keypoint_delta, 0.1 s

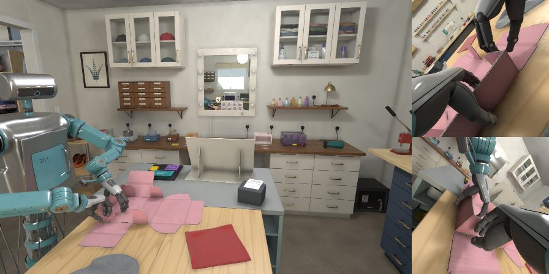R -437 540 879, 15 95 27, 46 -31 83, 12, tips 15 33 124, 21 59 125, 4 61 126. L -432 569 998, 2 100 0, -93 2 37, 76, tips 15 -1 124, 21 -92 125, 4 -92 125. Base. Camera 585, 0 22 97, 100 1 0

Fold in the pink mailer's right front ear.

R511501518491503491488502502t500501500i500502500m500499499 L504512500486496505496504500t501499500i500500500m500488502 B500500500
